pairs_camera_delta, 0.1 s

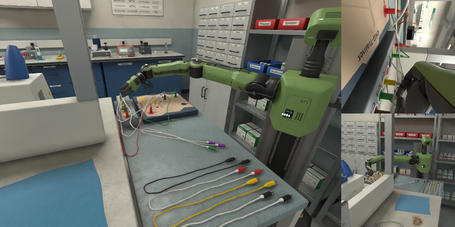R -271 -91 918, -83 55 4, 16 31 -94, 0, tips 13 39 106, 19 51 108, 7 45 63, -10 43 56. Base. Camera 411, 1 -89 -45

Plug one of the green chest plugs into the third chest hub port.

position x=-1 y=-3 z=-1 rotation rx=-0.2 ry=-0.2 rz=-0.7 thumb thumb_x=+6 thumb_y=+14 thumb_z=-8 index index_x=+4 index_y=-14 index_z=-9 middle middle_x=+0 middle_y=+0 middle_z=+0 ring ring_x=+0 ring_y=+0 ring_z=+0
